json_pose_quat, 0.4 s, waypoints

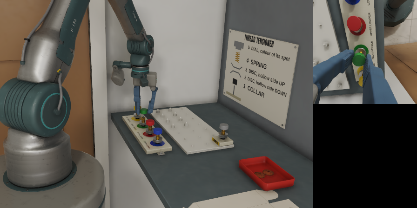R 532 -57 76, 0 0 -100, -28 96 0, 27. Base. Camera -549 -507 517, 89 32 -33, 34 -94 2
{"arm": {"position": [0.532, -0.057, 0.076], "rotation": [0.002, 0.143, -0.990, 0.001], "gripper": 0.027}, "base": [0.000, 0.000, 0.000]}

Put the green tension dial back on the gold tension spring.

{"arm": {"position": [0.531, -0.056, 0.072], "rotation": [0.002, 0.147, -0.989, 0.001], "gripper": 0.001}}
